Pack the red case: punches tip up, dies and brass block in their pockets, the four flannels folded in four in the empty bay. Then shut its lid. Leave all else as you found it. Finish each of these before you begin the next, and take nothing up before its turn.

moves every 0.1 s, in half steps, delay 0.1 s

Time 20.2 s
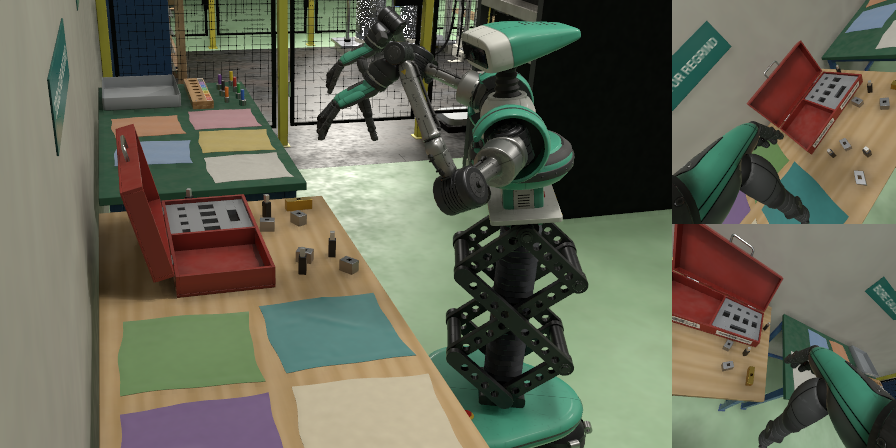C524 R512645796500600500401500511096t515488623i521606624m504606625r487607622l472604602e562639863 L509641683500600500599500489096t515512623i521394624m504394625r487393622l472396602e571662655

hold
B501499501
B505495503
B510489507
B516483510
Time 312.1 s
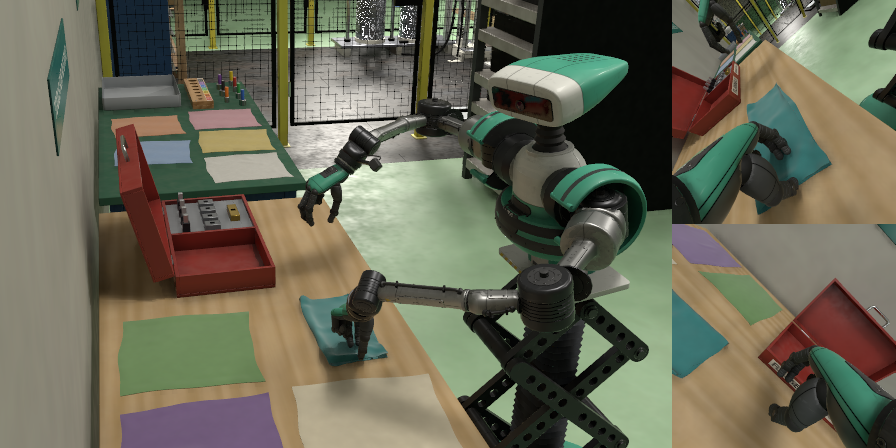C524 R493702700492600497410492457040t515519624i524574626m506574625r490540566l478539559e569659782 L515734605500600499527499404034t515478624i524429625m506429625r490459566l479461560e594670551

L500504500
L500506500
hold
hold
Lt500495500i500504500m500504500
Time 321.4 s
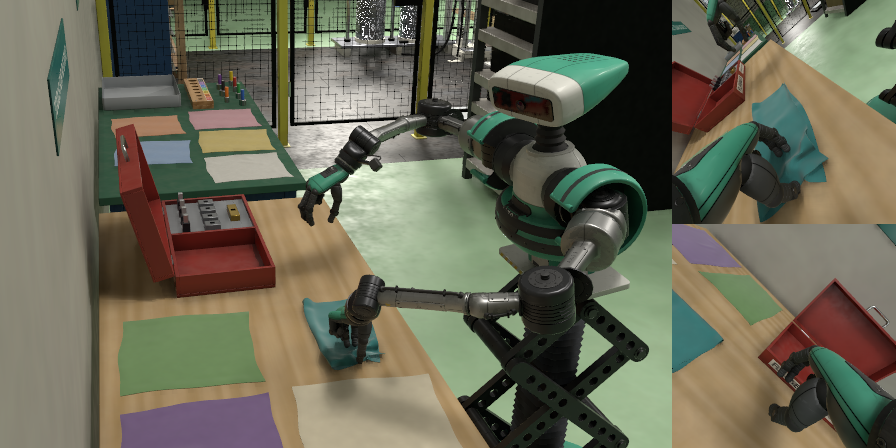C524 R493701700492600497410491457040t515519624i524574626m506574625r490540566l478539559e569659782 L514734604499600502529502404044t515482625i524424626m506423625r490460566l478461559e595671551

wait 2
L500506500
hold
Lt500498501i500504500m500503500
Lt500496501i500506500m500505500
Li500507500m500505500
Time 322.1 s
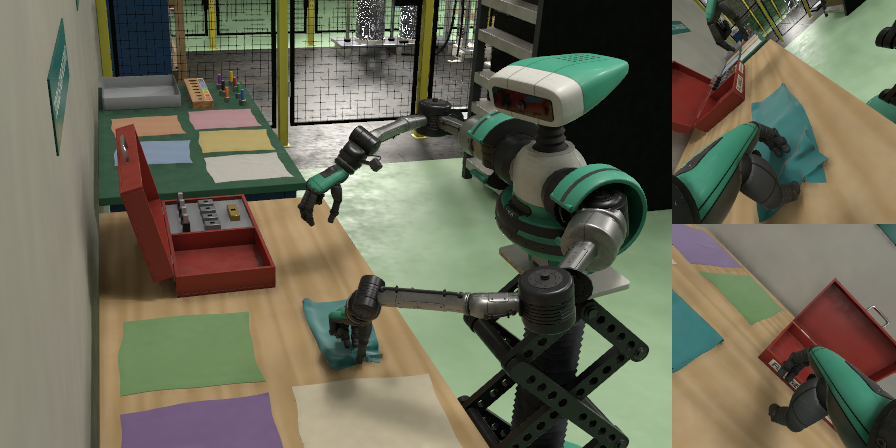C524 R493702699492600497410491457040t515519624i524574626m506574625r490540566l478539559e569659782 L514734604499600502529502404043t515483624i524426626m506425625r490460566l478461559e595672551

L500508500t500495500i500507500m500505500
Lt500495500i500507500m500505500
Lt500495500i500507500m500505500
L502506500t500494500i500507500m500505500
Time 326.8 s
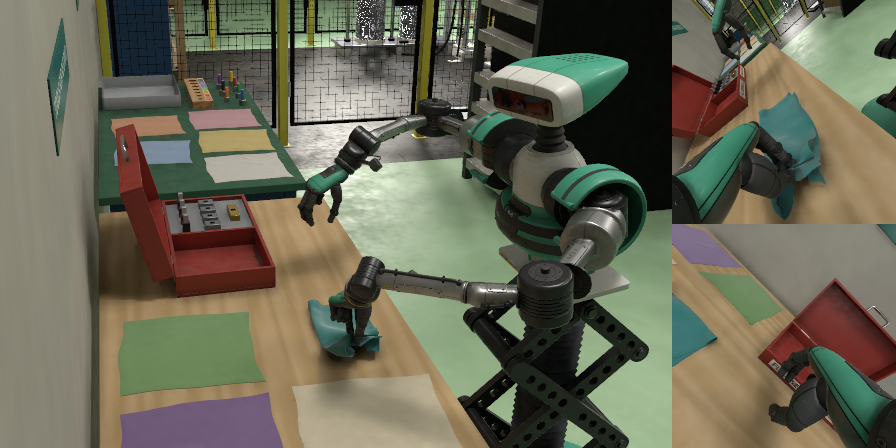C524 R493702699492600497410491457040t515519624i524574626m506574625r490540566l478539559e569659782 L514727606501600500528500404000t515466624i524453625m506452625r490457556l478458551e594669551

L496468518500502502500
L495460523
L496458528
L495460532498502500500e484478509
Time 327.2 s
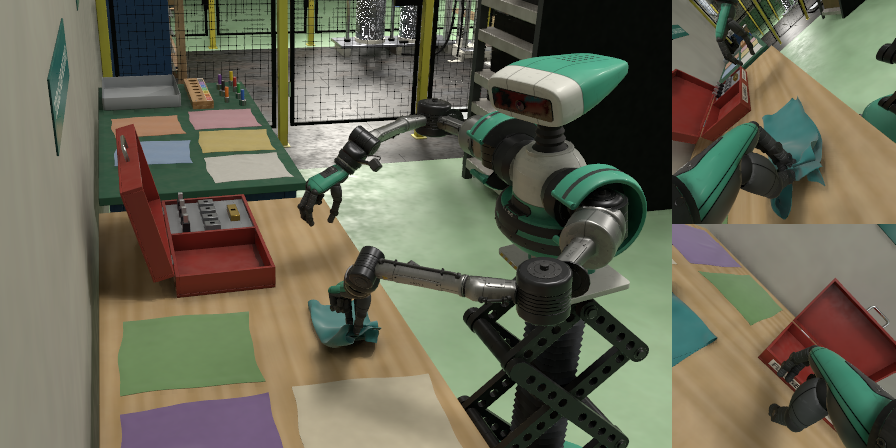C524 R493702699492600497410492457040t515519624i524574626m506574625r490540566l478539559e569659782 L513722609500600500528500404000t515466624i524453625m506452625r490457556l478458551e593667552

L494466536500504500500e481480512
L493468539
L493474541500502500500
L494478546500502500500
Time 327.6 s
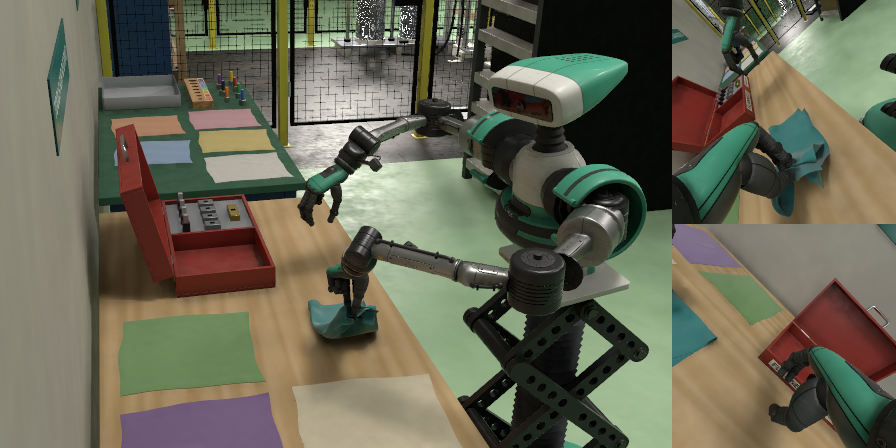C524 R493701699492600497410491457040t515519624i524574626m506574625r490540566l478539559e569659782 L512714616500600500526500403000t515466624i524453625m506452625r490457556l478458551e589663554

L491488547500502500500
L491496549500502500500
L491506547500504500500
L491514547
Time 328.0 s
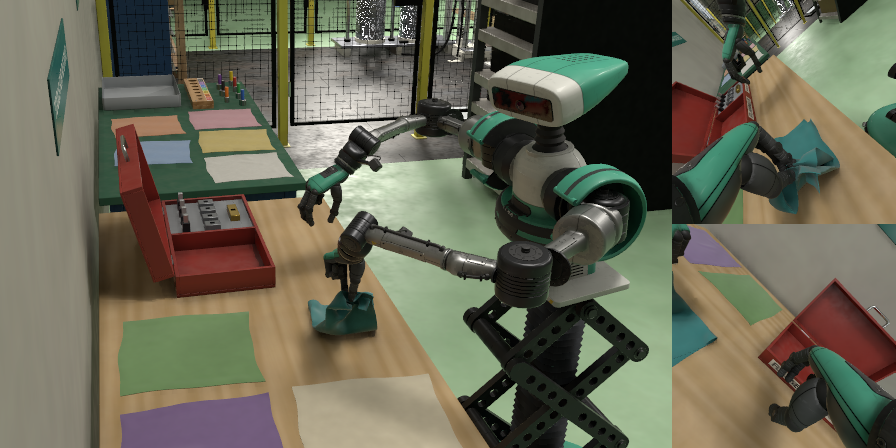C524 R493702699492600497410492457040t515519624i524574626m506574625r490540566l478539559e569659782 L510711626500600500525500403000t515466624i524453625m506452625r490457556l478458551e584663558

L492520545500504500500e478502526
L494524544
L493524541500502502500
L495530540
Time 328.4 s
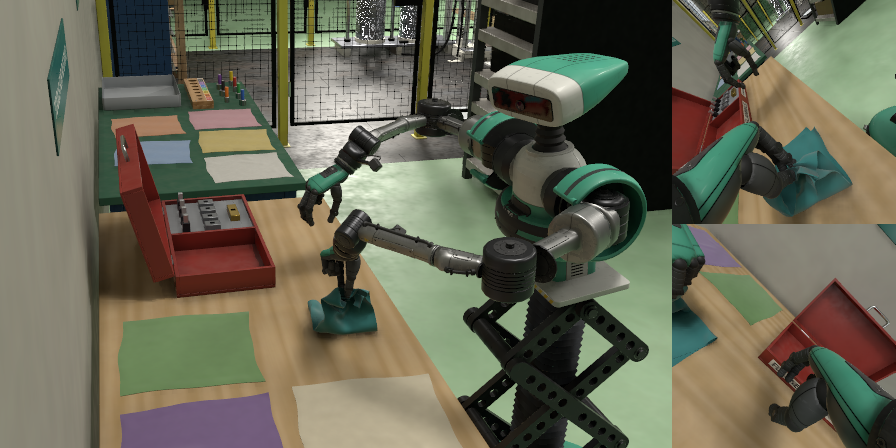C524 R493701699492600497410491457040t515519624i524574626m506574625r490540566l478539559e569658782 L508715635500600500522500402000t515466624i524453625m506452625r490457556l478458551e579663564

L493532537502502500500
L494534534502502500500
L495536532
L496540528500502500500
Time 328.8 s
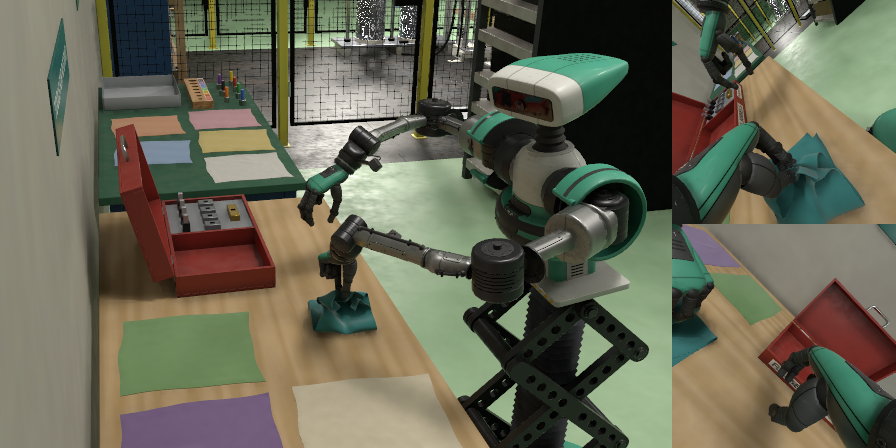C524 R493702699492600497410492457040t515519624i524574626m506574625r490540566l478539559e569659782 L507720642500600500521500402000t515466624i524453625m506452625r490457556l478458551e575667569

L496538519
L497534512
L499526506500500502500
L499518504e497502503
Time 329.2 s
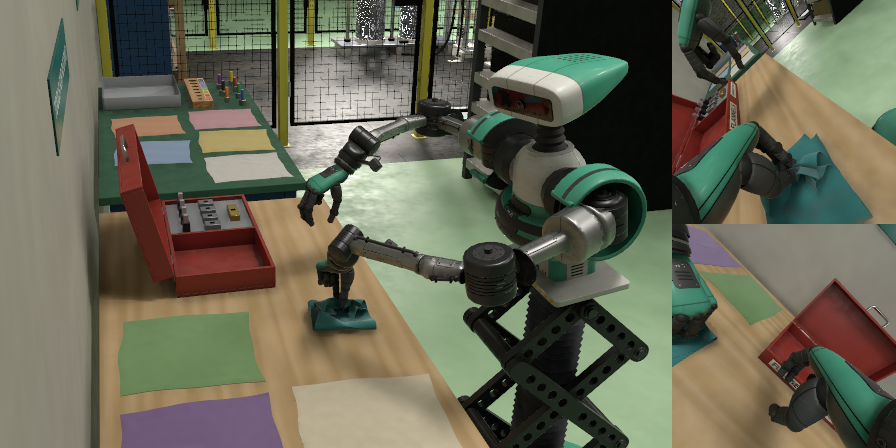C524 R493702699492600497410492457040t515519624i524574626m506574625r490540566l478539559e569659782 L506729647500600500520500402000t515466624i524453625m506452625r490457556l478458551e573671573

hold
L500502500
hold
hold
L502500500
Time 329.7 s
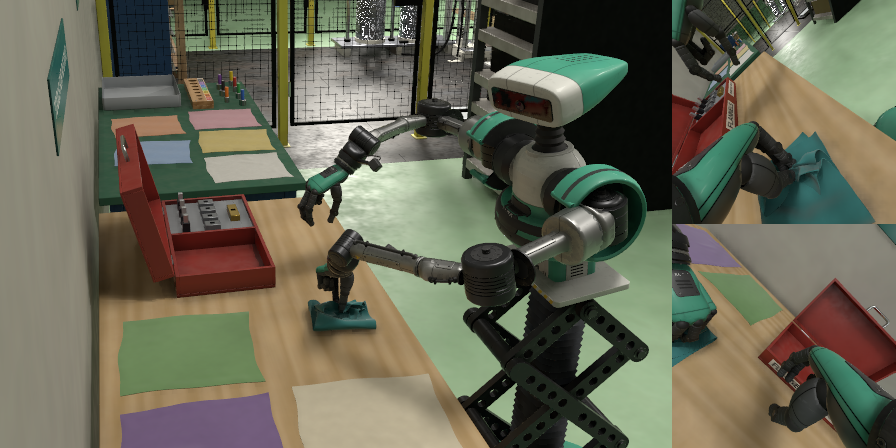C524 R493702699492600497410491457040t515519624i524574626m506574625r490540566l478539559e569659782 L506731648500600500520500402000t515466624i524453625m506452625r490457556l478458551e573671573

L502500502496500499500
L502498502490500498500
L499498504481500496500
L498496508473500494500
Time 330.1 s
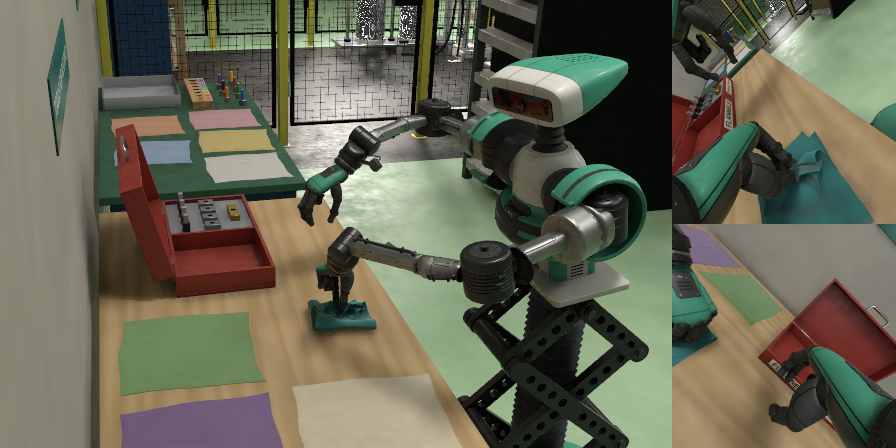C524 R493702699492600497410492457040t515519624i524574626m506574625r490540566l478539559e569659782 L506731648501600495520495402000t515466624i524453625m506452625r490457556l478458551e572670574

L498496510467500492500
L500496508464500494500
L499496506463500493500
L499494506464502494500
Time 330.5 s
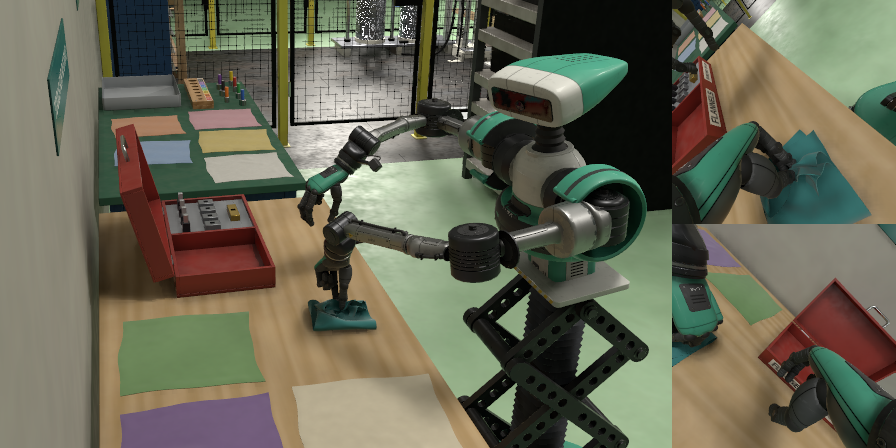C524 R493702700492600497410492457040t515519624i524574626m506574625r490540566l478539559e569659782 L506731648506596473519472406000t515466624i524453625m506452625r490457556l478458551e567665583

L500496508465502492500e478472569
L498496508464500494500e482480570
L498496508466500494500e487496567
L501498506470500495500e491512557
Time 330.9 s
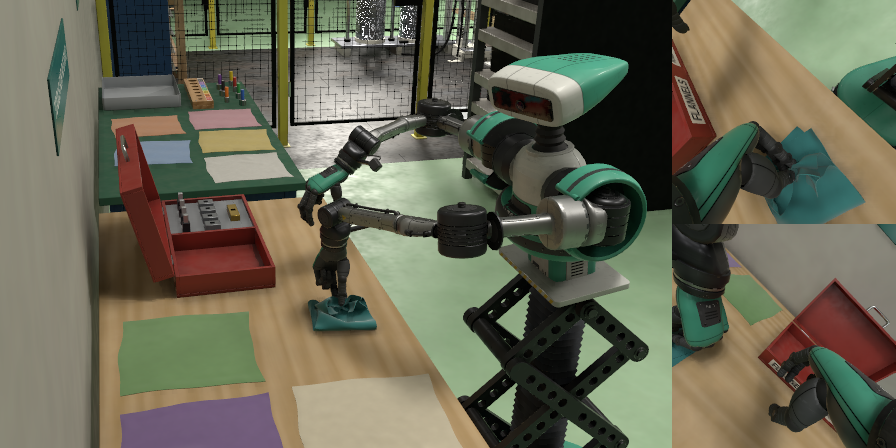C524 R493702699492600497410492457040t515519624i524574626m506574625r490540566l478539559e569659782 L505730649510586450517449416000t515466624i524453624m506452625r490457556l478458551e563660596

L501498504477500495500
L500498502482500496500e498510536
hold
L500500502496500499500t505463483
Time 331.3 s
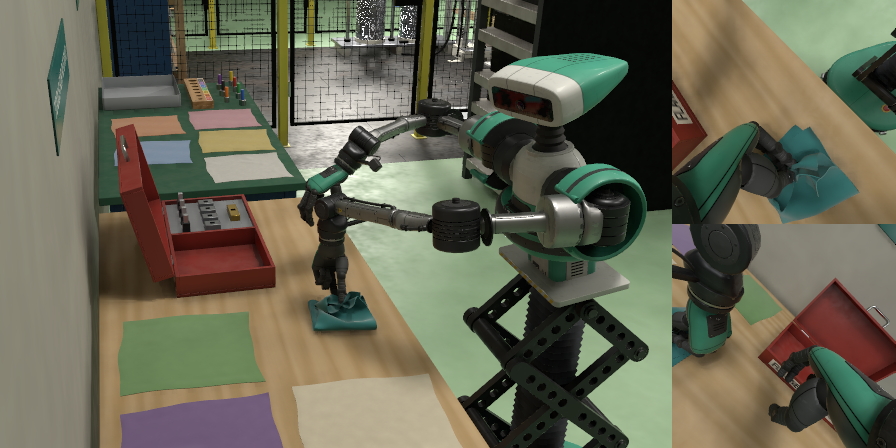C524 R493702699492600497410492457040t515519624i524574626m506574625r490540566l478539559e569659782 L506729649513578439515437424000t514466624i524453624m506452625r490457556l478458551e562661606

L500498500498500502500
hold
Lm498517489
Lt505463482
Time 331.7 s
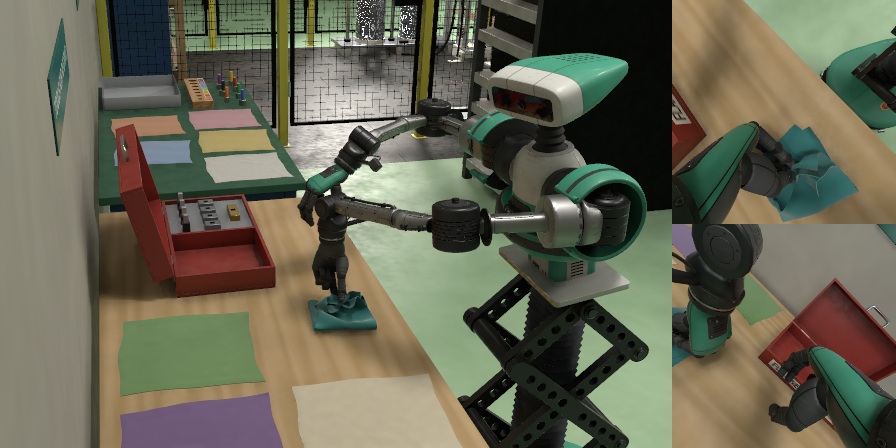C524 R493702699492600497410491457040t515519624i524574626m506574625r490540566l478539559e569659782 L506729649513576437515436425000t515466624i524453625m506451626r490457556l478458551e562662607

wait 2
Lt503473489i496508496m499509493r500501502l500501501
Lt501492497i499493500m500493498r500501504l501503503
Lt500506500i500482501m500483500r500503507l501502507
Lt500510500i500486499m499482500r500502508
Lt500514501i499484499m498486501l500500505
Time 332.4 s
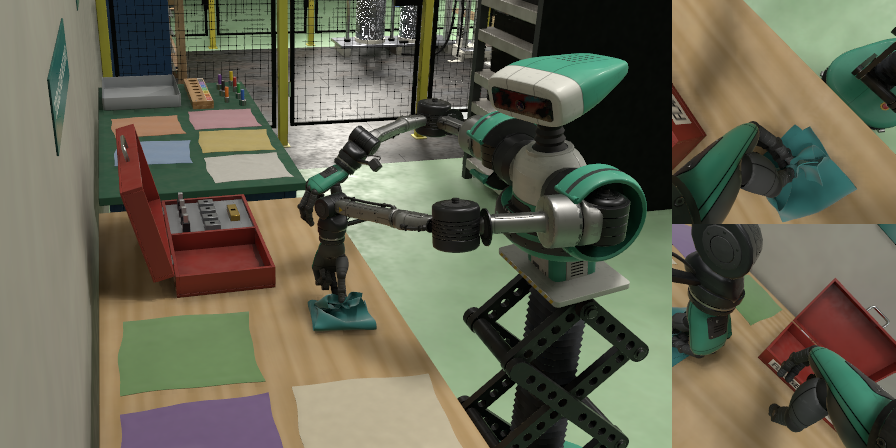C524 R493702699492600497410492457040t515519624i524574626m506574625r490540566l478539559e569659782 L506729649513576437515436425001t515463623i524448625m508447624r490458559l479460553e562662607

Lt500507501i499493500m499495501r500500502l500500502
Lt500501500m499500500r500500501l500500501
Lt500499500i500501501r500500501
hold
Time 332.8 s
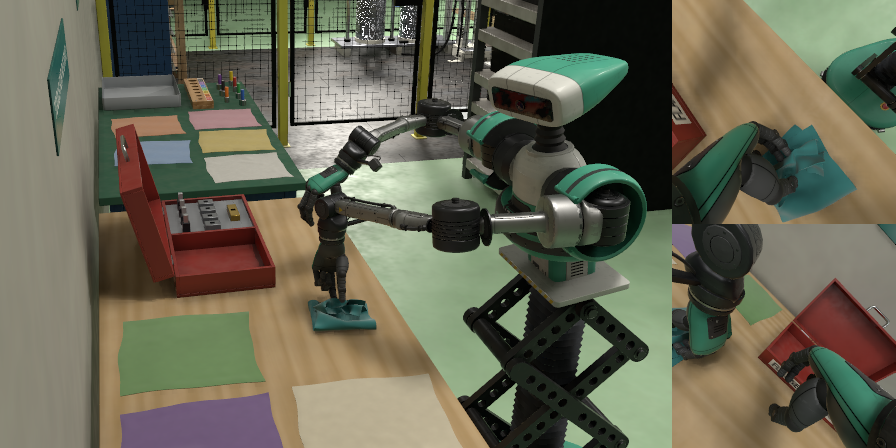C524 R493702699492600497410492457040t515519624i524574626m506574625r490540566l478539559e569659782 L506729649513576437515436425027t515474624i523432625m506432625r490460566l479461559e562662607

hold
L498500508502500500500
L496498518504500501500e499514512
L494496527508500502500e501520515
L493494531510500502500
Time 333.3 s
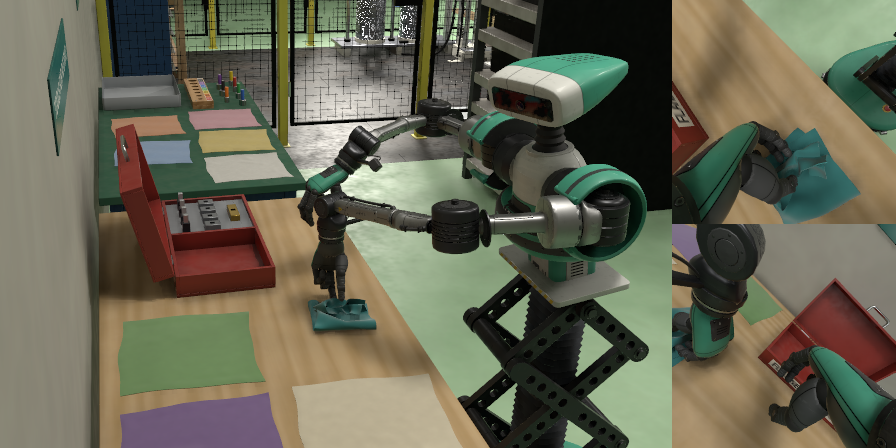C524 R493702699492600497410492457040t515519624i524574626m506574625r490540566l478539559e569659782 L505729652513578438515437424026t515474624i523433626m506433625r490460566l479461559e562663608

L495484532514498503500
L498476528519496504500
L498466520525494506500
L499462514529494507500
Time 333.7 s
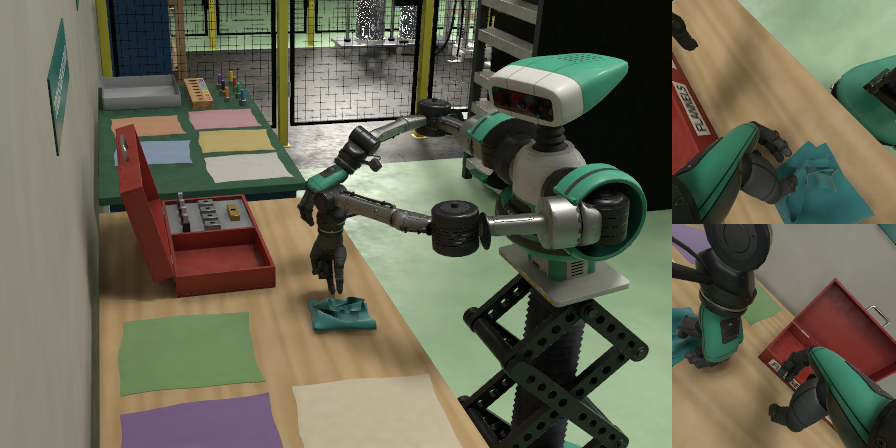C524 R493702700492600497410491457040t515519624i524574626m506574625r490540566l478539559e569659782 L504726658512584448518446418026t515474624i523433626m506433625r490460566l479461559e562664609

L500460510531492507500
L500462508527492506500
L501474504518496504500
hold
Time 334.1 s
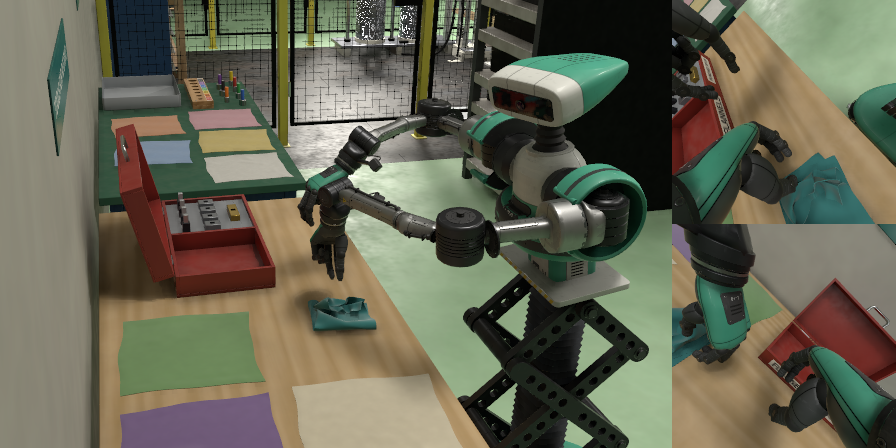C524 R493702699492600497410492457040t515519624i524574626m506574625r490540566l478539559e569659782 L504718661509593466525465410026t515474624i523433626m506433625r490460566l479461559e563664599

hold
hold
hold
L502496484504500501500
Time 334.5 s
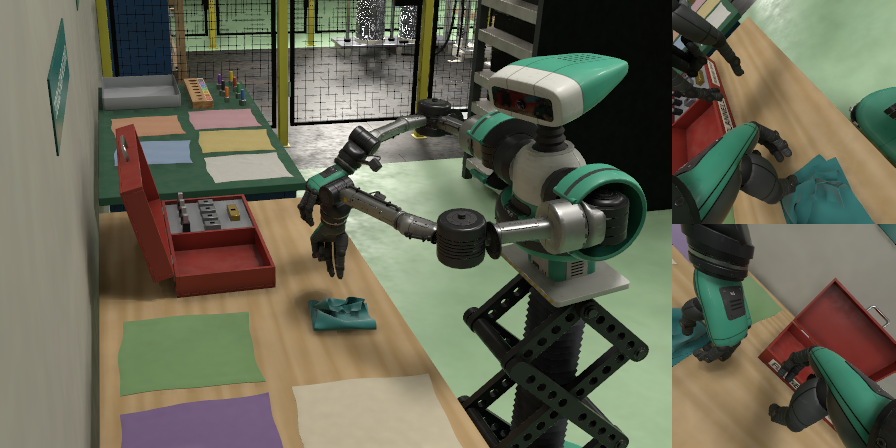C524 R493702700492600497410492457040t515519624i524574626m506574625r490540566l478539559e569659782 L504718661509594467525466409026t515474624i523433626m506433625r490460566l479461559e563664597

L504492466512500503500
L503488441518500504500
L505486425521500505500e533512411
L505486417525498506500e539514408
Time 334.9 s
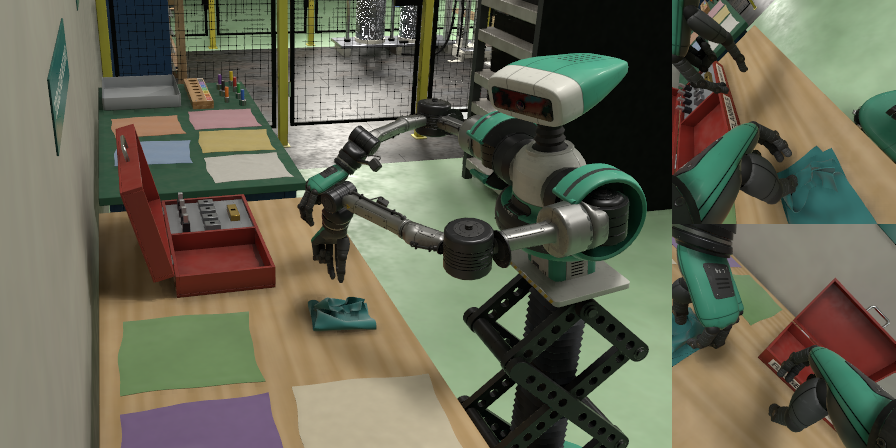C524 R493702700492600497410491457040t515519624i524574626m506574625r490540566l478539559e569659782 L504716653507597475525474407026t515474624i523433626m506433625r490460566l479461559e565666589

L507490417525498506500e544518414
L507496417521500505500
L506504419518500504500
L504506429514500501500
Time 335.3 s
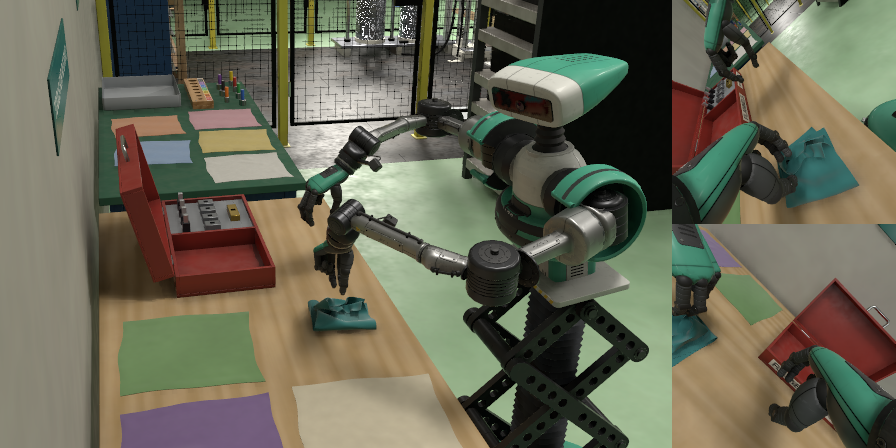C524 R493702699492600497410492457040t515519624i524574626m506574625r490540566l478539559e569659782 L505715637502600491527491404026t515474624i523433626m506433625r490460566l479461559e574669571

L503506441512500501500
L502506457510500502500
L501504469506500501500
L502502484504500501500
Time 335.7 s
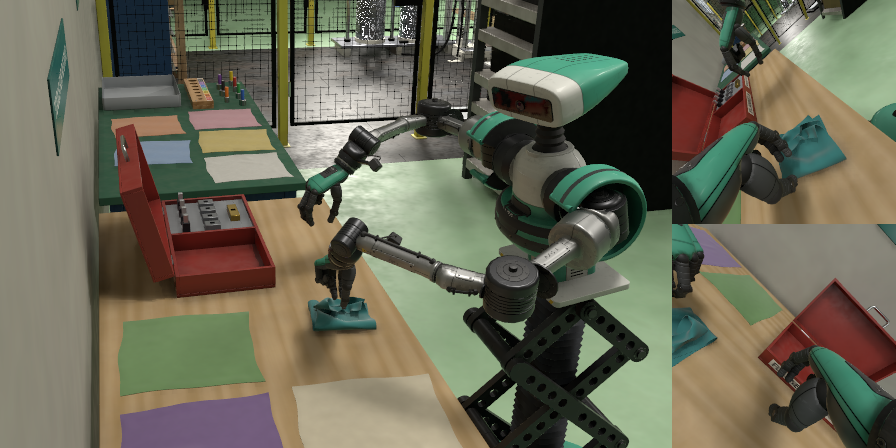C524 R493702699492600497410491457040t515519624i524574626m506574625r490540566l478539559e569659782 L506716626500600499527499404026t515474624i523433626m506433625r490460566l479461559e581673563

hold
L500500500500500500500
hold
hold
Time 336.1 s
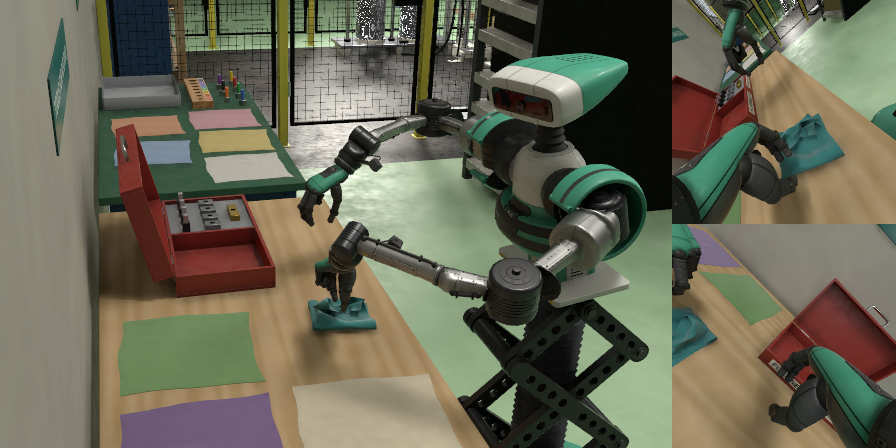C524 R493702699492600497410492457040t515519624i524574626m506574625r490540566l478539559e569659782 L506717625500600500527500404026t515474624i523433626m506433625r490460566l479461559e582674562

L502502500500494500500t500506500i500494500m500494500
L504504499500486500500t500511500i500488500m500488500
L506506499500476500500t500516500i500484500m500484500
L508508502500470500500e519492480
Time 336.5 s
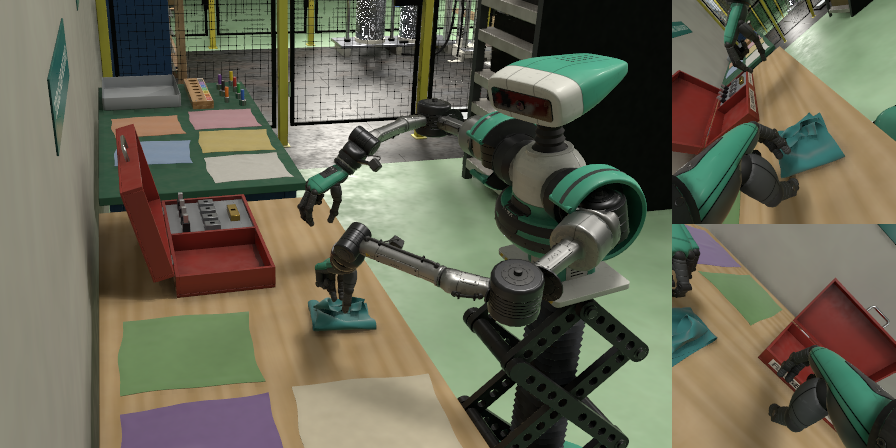C524 R493702699492600497410492457040t515519624i524574626m506574625r490540566l478539559e569659782 L506717625501600500533500405042t515481624i523425626m506425625r490460566l479461559e583674561

L508510502500466500500
L508508502500464500500
L510510502500464500500
L510510500500466500500
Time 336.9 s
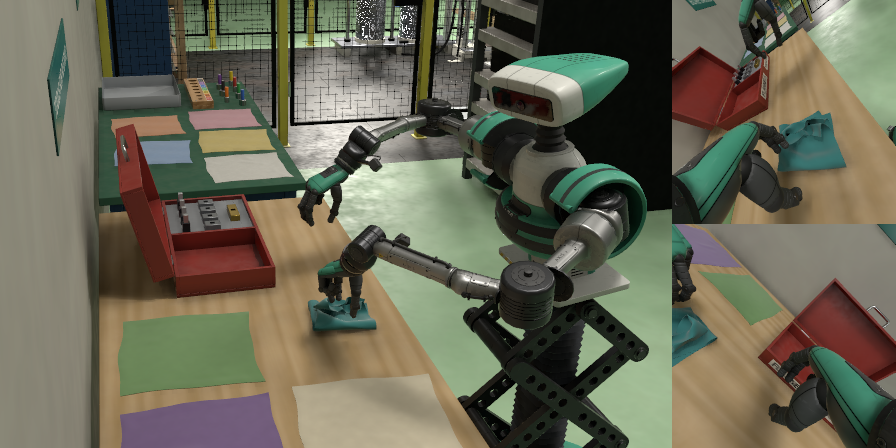C524 R493702699492600497410492457040t515519624i524574626m506574625r490540566l478539559e569659782 L508719625501600500554500416060t515491624i523416626m506416625r490460566l479461559e587673557

L508510502500466500500
L508510502500466500500
L507508504500466500500
L508508502500466500500
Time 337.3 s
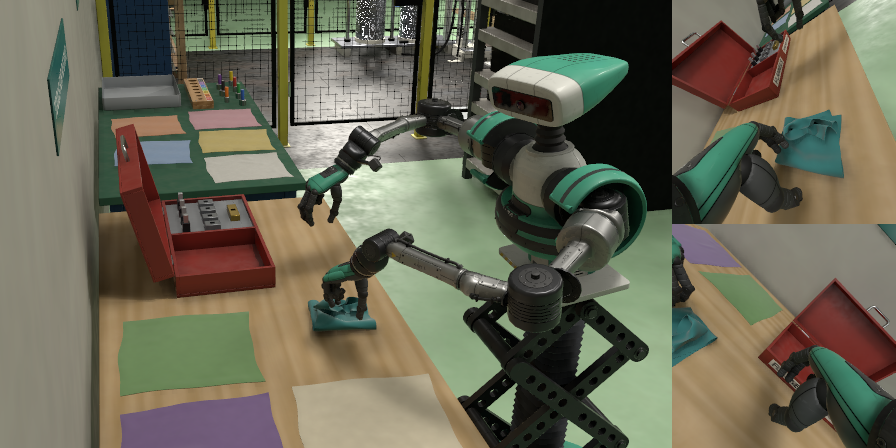C524 R493702699492600497410492457040t515519624i524574626m506574625r490540566l478539559e569659782 L509721626500600500573500432060t515491624i523416626m506416625r490460566l479461559e590672555

L506510501500464500500
L506510501498464500500
L507514506498466498500e495500503
L508520510498466498500
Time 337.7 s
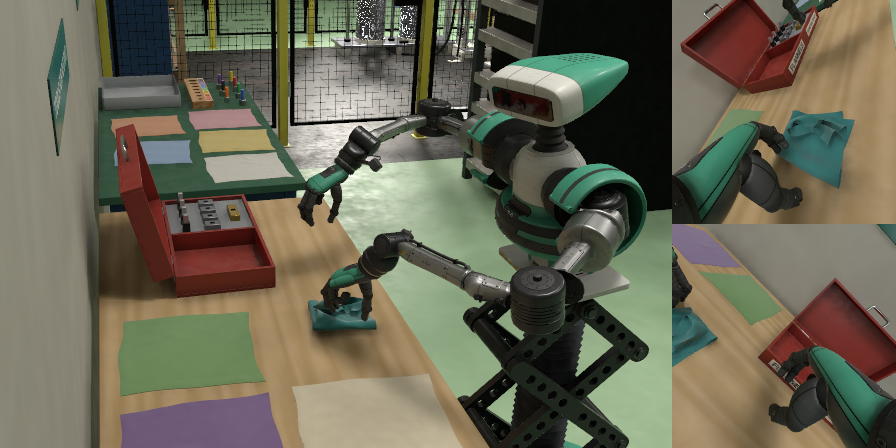C524 R493702699492600497410492457040t515519624i524574626m506574625r490540566l478539559e569659782 L510723626500600500588500452060t515491624i523416626m506416625r490460566l479461559e592673554

L509530514500466500500
L506532518500468500500
L503522513500478500500
L501508506
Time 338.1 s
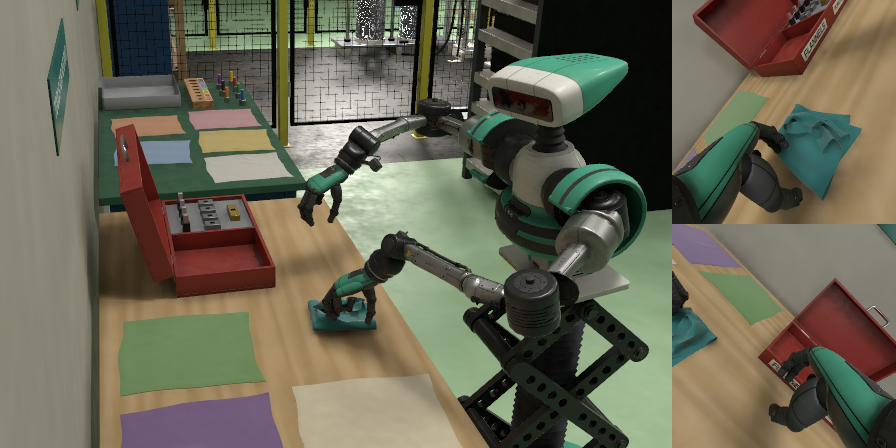C524 R493702699492600497410492457040t515519624i524574626m506574625r490540566l478539559e569659782 L512729629501600500596499473060t515491624i523416626m506416625r490460566l479461559e590676556

hold
hold
hold
L496502516
L493506531
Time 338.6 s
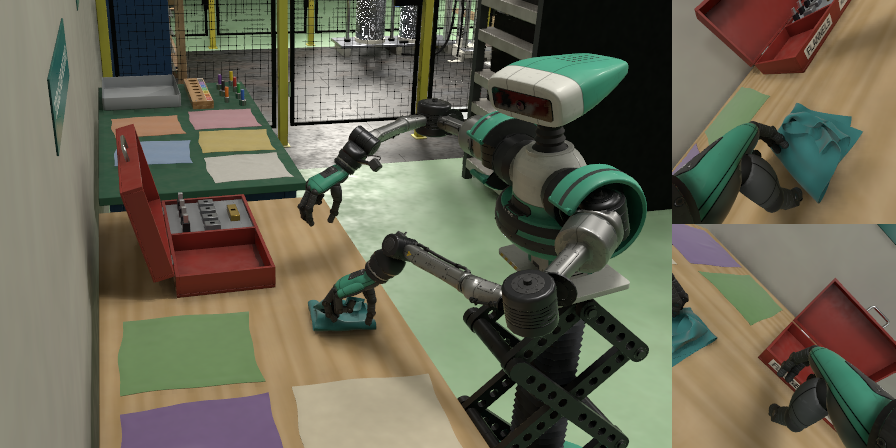C524 R493702699492600497410491457040t515519624i524574626m506574625r490540566l478539559e569659782 L512730629500600500597500475060t515491624i523416626m506416625r490460566l479461559e589676557

L490508543
L489506541500500502500
L489504541
L489502539
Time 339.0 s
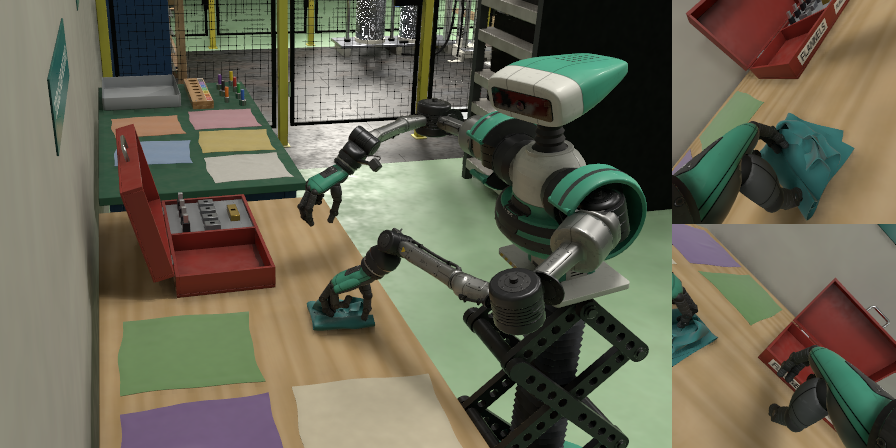C524 R493702700492600497410492457040t515519624i524574626m506574625r490540566l478539559e569659782 L510731636500600500597500475060t515491624i523416626m506416625r490460566l479461559e585678561

L491502541e475500529
L490500543
L488500542
L489500541
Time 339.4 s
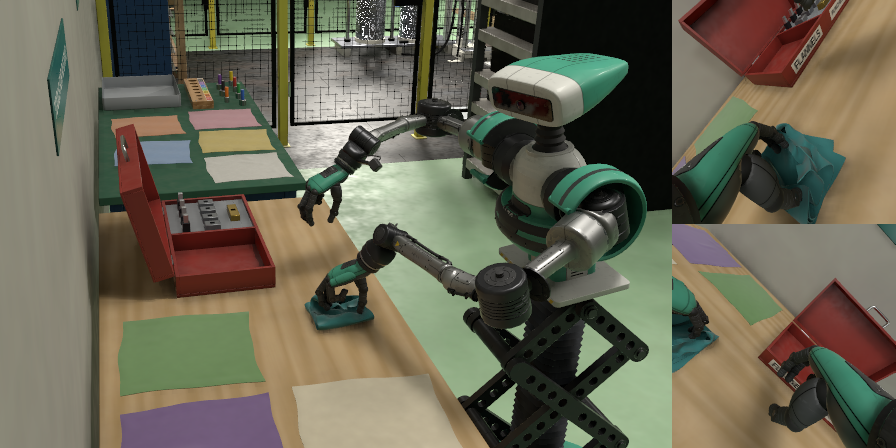C524 R493702699492600497410491457040t515519624i524574626m506574625r490540566l478539559e569659782 L507731644500600500597500475060t515491624i523416626m506416625r490460566l479461559e580679567

L489500539
L491500541
L491502541
L491500541
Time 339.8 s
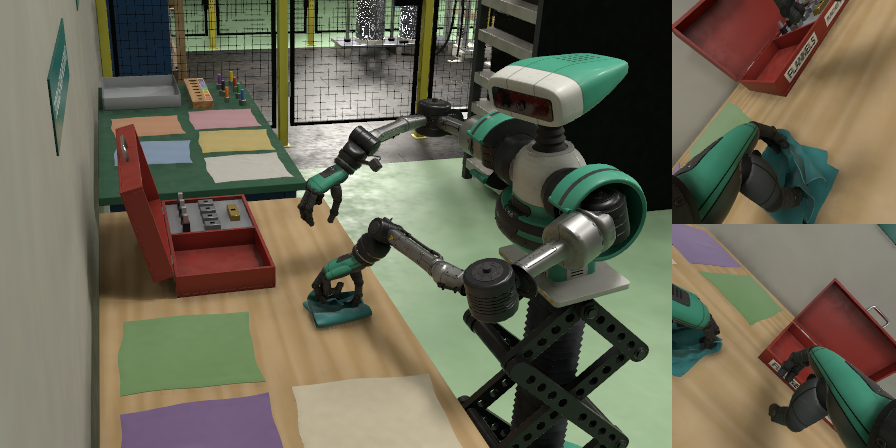C524 R493702699492600497410492457040t515519624i524574626m506574625r490540566l478539559e569659782 L505732654500600500597500475060t515491624i523416626m506416625r490460566l479461559e575680574

L489492539
L490484537e481488530
L493474531
L494470525500502500500
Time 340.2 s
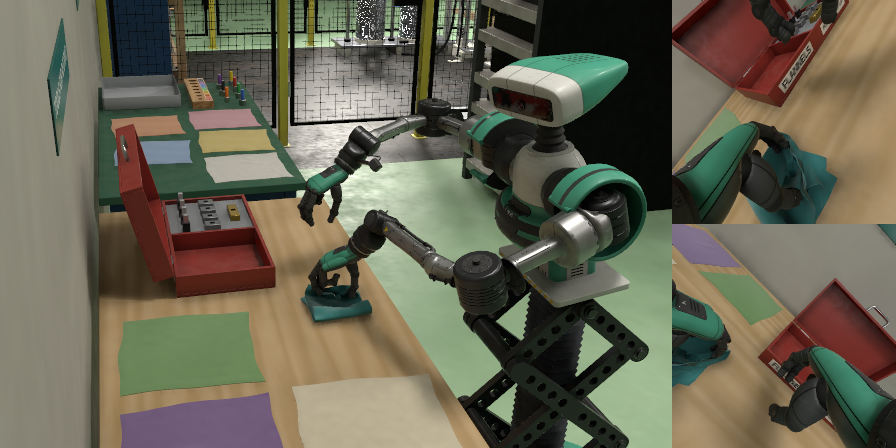C524 R493702699492600497410492457040t515519624i524574626m506574625r490540566l478539559e569659782 L503730662500600500597500475060t515491624i523416626m506416625r490460566l479461559e571680581

L497478514
L499490506
hold
hold
hold
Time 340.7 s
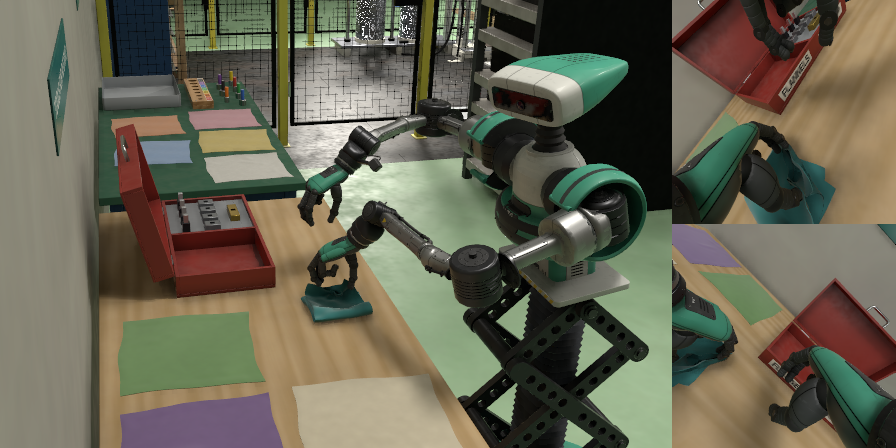C524 R493702699492600497410492457040t515519624i524574626m506574625r490540566l478539559e569659782 L502726664500600500597500474060t515491624i523416626m506416625r490460566l479461559e570678584

L499478475500512500500t500493500i500505500m500505500
L499458451500524500500t500488500i500511500m500511500
L497446432502530500500t500488500i500512500m500512500
L501452431502530500500t500495500i500502500m500502500
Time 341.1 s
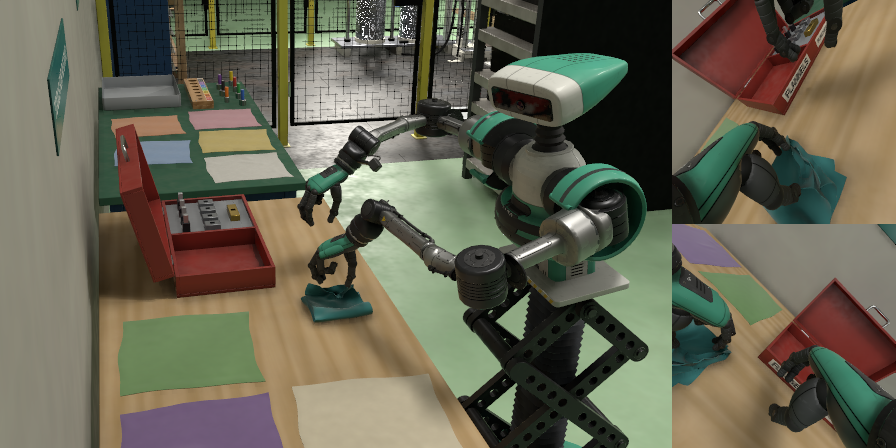C524 R493702700492600497410491457040t515519624i524574626m506574625r490540566l478539559e569659782 L502721658500600500593500464045t515483624i523423626m506423625r490460566l479461559e571676579

L502460427500530500500t501485497i500506498m500506498r500500498l500500498
L505468425500528500500t500499500i500502500m500502500r499500500l500500501
L510480422500526500500t500494499i500506499m500505499r500500499l501500500e539484445
L514486421500524500500t501485496i499511498m500509498r500499498l500500498
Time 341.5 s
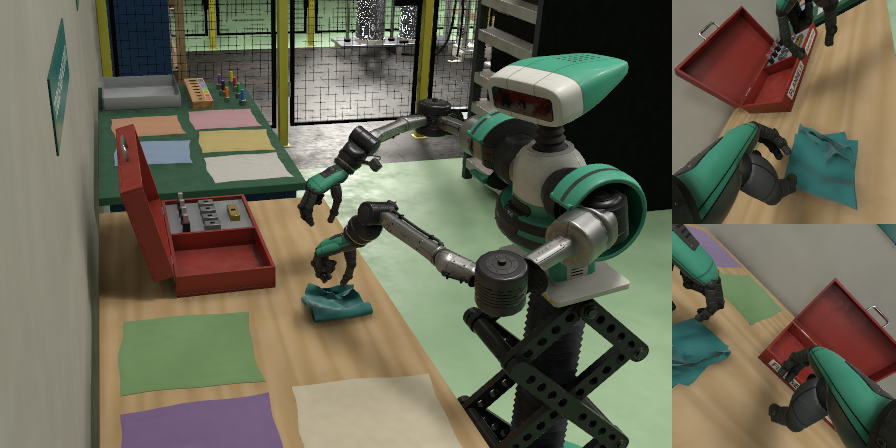C524 R493702700492600497410491457040t515519624i524574626m506574625r490540566l478539559e569659782 L503714643500600500584500446030t515474623i523429625m506429624r490460565l479461559e578672567

L515492417500522500500t500503501i500499500m500500501r500500501l500500501
L514494421500522498500
L511494435500518498500r500500502l500500502
L507494452500514500500
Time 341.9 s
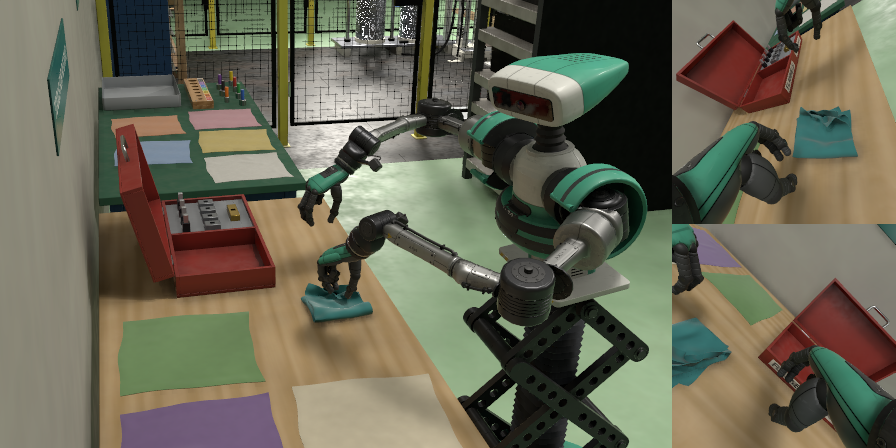C524 R493702699492600497410491457040t515519624i524574626m506574625r490540566l478539559e569658782 L506712627500600500574500433030t515475624i523430625m506430625r490460566l478461560e587671557

L504496474
hold
hold
hold
hold
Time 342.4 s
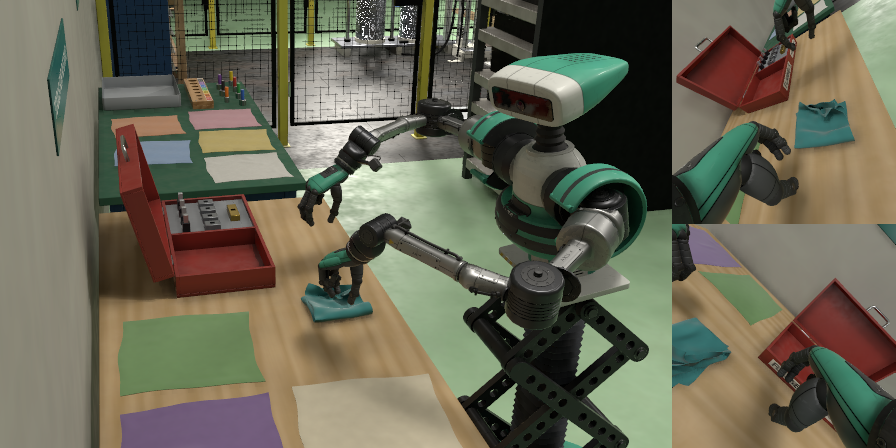C524 R493702700492600497410492457040t515519624i524574626m506574625r490540566l478539559e569658782 L506711623500600500572501430034t515477625i523429625m506429625r490460566l478461560e590671555

R505502487t500504500i500496500m500497500 L497502503504506501500t500496500i500502500m500503500
R510504474498500502500t500506500i500494500m500495500 L494506507507510504500t500494500i500504500m500505500
R517508455i500494500m500495500 L491508510513518507500t500494500m500505500
R521512443497500503500t500505500i500494500m500495500 L489510512517522508500t500495500i500504500m500505500
R524514438t500504500i500494500m500495500 L487512513521526509500t500495500i500504500m500505500
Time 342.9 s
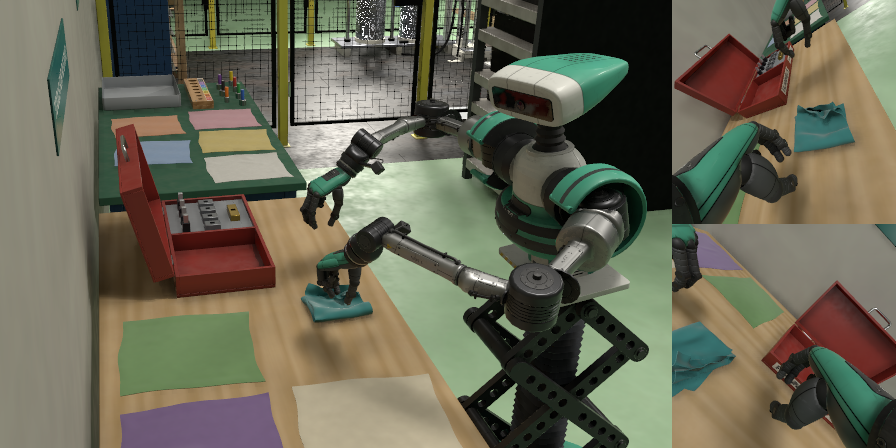C524 R495702695491600496410490457031t515524624i524569626m506570625r490540566l478539559e567659780 L505712624497600505566505425025t515472625i523432625m506433625r490460566l478461560e590673555

R522514437497500503500t500504500i500494500m500495500 L484512515520526511500t500496500i500504500m500505500
R522512437497500505500t500504500i500494500m500495500 L486512515520526511500t500495500i500504500m500505500
R522512437t500504500i500494500m500495500 L486512515518526510500t500495500i500504500m500505500
R524512438499498504500t500504500i500494500m500495500 L487512513518526510500t500495500i500504500m500505500
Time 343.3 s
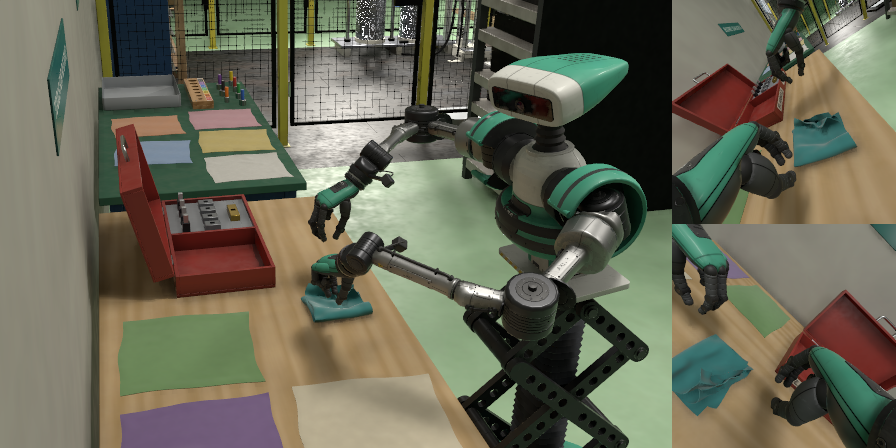C524 R499705682489599494410487458020t515529624i524562626m506564626r490540566l478539559e560662775 L502715628493598519551520416015t515467625i523436625m506439626r490460566l478461560e589679558

R523514435497498503500t500504500m500494500 L487514513519526508500i500504500
R522516437497500505500t500505500m500495500 L487514511521526509500i500504500
R522518439497500505500t500505500 L487512511520526511500e481520530
R520522439t500501499i500499499m500499499e463518457 L489512512518526510500t500495499m500502499r500500499l501500499
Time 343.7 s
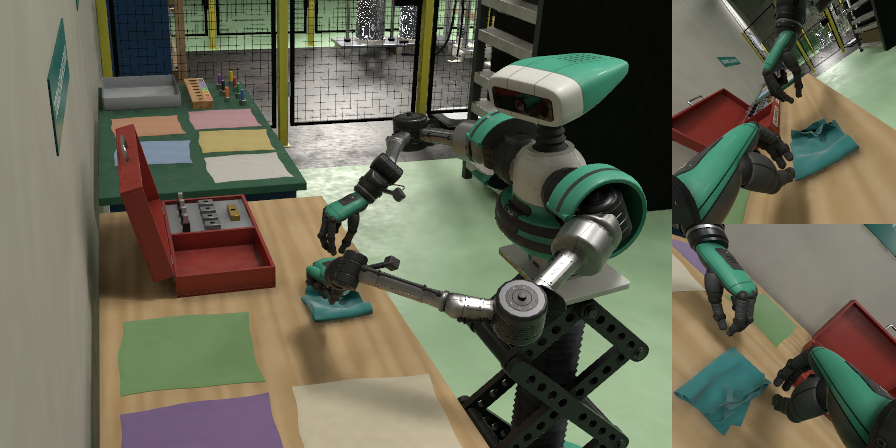C524 R504708671487599493411485457010t515533624i524557626m506559626r490540566l478539559e552666768 L500717630492595532535532412006t515463625i523441625m506444626r490460566l478461560e586686564

R520526441499498504500t500506498i499496498m500496498r500500499e465518455 L487514511518524510500t499500500i500502500m501500500r500501500l501500500
R517530442499496504500t500502500i499500500m500499500r500501500e469520454 L486520517519522508500r500501500
R517532444i500501501r500501500 L485528521517518506500t500502500m500499500r500500501
R513530452498498502500r500500501 L486532526514512503500t500501500r500499500
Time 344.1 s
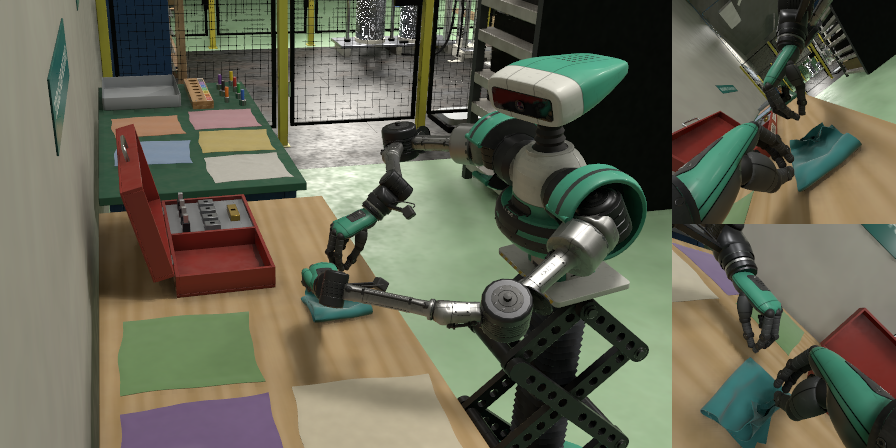C524 R508713657483598492412481456000t515539623i523554624m506554624r490540566l478539559e545670759 L497720634493588547515548414002t515461624i524444625m507445625r490460566l479461560e581689571

R511526459498498502500m500501500 L490536524512508503500
R509518469 L494530519510504502500
R507512479500498502500 L497522514506502501500
R505508489 L499512506
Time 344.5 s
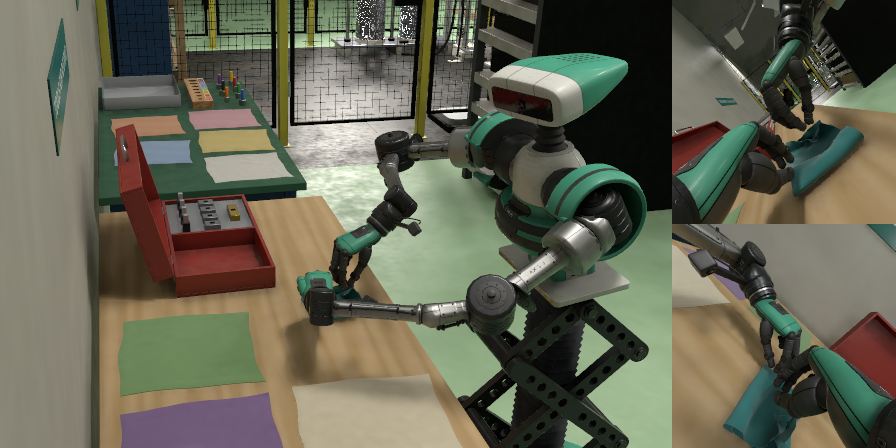C524 R510719648483598491413480455003t515538624i524556626m506556625r490540566l478539559e541674751 L495727639495583556508556418003t515462624i523444625m506444625r490460566l479461560e577691581

hold
L500500500500500500500
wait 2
L500502498
L500506498
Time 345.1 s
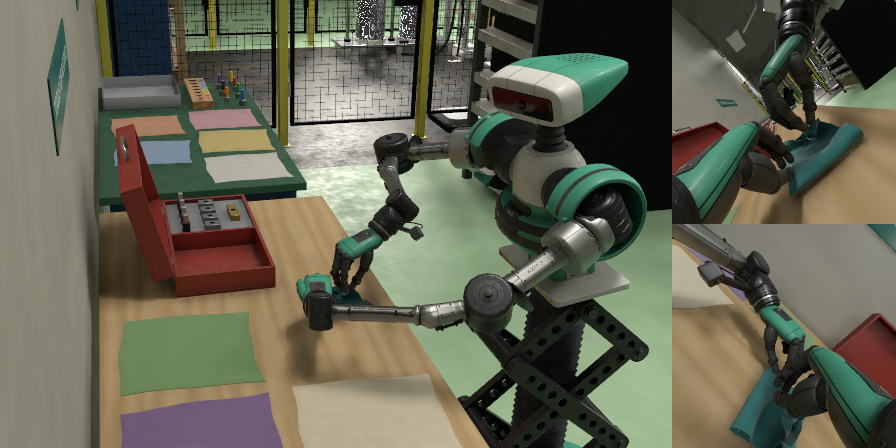C524 R511720647482598490413480455003t515538624i524556626m506556625r490540566l478539559e540675750 L495729640495582557508557418003t515462624i523444625m506444625r490460566l479461560e577692583

L500510500
L500510500
L500512500
L500512500
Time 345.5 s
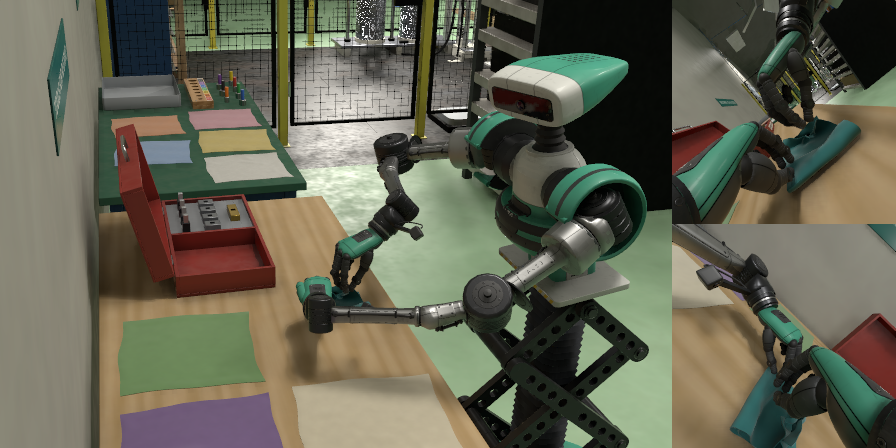C524 R511720647482598490413480455003t515538624i524556626m506556625r490540566l478539559e540675750 L495730640495582557508557418003t515462624i523444625m506444625r490460566l479461560e576692583

L500512500
L500510500
L500510500
L500512500502500500500
